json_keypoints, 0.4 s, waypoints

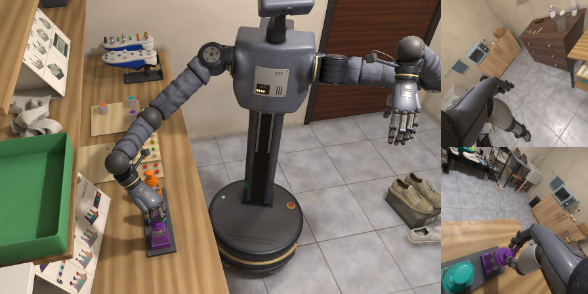R 612 -327 165, 1 4 -100, 42 91 4, 15, tips 15 30 124, 24 60 125, 6 60 126, -10 41 58, -22 41 53. L 421 354 471, 0 0 -100, -100 0 0, 96, tips 15 12 123, 21 -106 124, 4 -106 125, -13 -107 122, -28 -104 102. Base. Camera 1352 -10 1184, -73 -10 -68, -15 99 1
{"right": {"points": [610.8, -331.2, 284.8, 604.6, -342.8, 164.2, 619.4, -310.7, 165.6], "thumb": [15.3, 29.8, 123.8], "index": [24.0, 60.3, 125.1], "middle": [5.9, 59.9, 125.6], "ring": [-9.9, 41.0, 57.7], "little": [-21.7, 40.9, 52.6]}, "left": {"points": [421.0, 354.5, 590.8, 362.9, 354.4, 470.9, 478.9, 354.4, 470.8], "thumb": [15.0, 12.0, 123.1], "index": [21.1, -105.7, 124.2], "middle": [4.0, -106.2, 125.3], "ring": [-12.5, -106.9, 121.5], "little": [-28.1, -104.4, 102.2]}, "base": [0.0, 0.0, 0.000]}

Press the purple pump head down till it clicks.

{"right": {"points": [610.7, -331.3, 284.5, 603.8, -344.4, 163.8, 620.1, -309.1, 165.3], "thumb": [15.3, 27.1, 124.0], "index": [24.2, 62.6, 125.2], "middle": [6.1, 62.1, 125.8], "ring": [-9.9, 41.0, 58.7], "little": [-21.8, 40.4, 53.0]}, "left": {"points": [420.7, 354.6, 590.9, 362.6, 354.4, 470.9, 478.6, 354.5, 470.8]}}
